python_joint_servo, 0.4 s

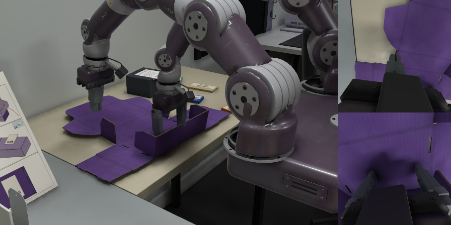R joints -24 35 29 86 -1 31 27, 440 -22 22, -1 -1 -100, -5 -100 1, 94. L joints -8 47 11 67 -2 47 6, 600 119 107, 14 0 -99, -6 -100 -1, 2. Torso joints 649. Base. Camera -216 809 543, 57 -72 -40, -79 -62 -1
right.servo_j([-0.418, 0.609, 0.502, 1.500, -0.009, 0.540, 0.475])
right.gripper.move(0.094)
left.servo_j([-0.138, 0.822, 0.189, 1.167, -0.026, 0.825, 0.097])
left.gripper.move(0.002)
torso.move(0.649)
base.move(0.000, 0.000, 0.000)

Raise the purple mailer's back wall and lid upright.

right.servo_j([-0.416, 0.627, 0.510, 1.491, -0.005, 0.519, 0.470])
left.servo_j([-0.136, 0.919, 0.218, 1.116, -0.030, 0.708, 0.099])
left.gripper.move(0.000)
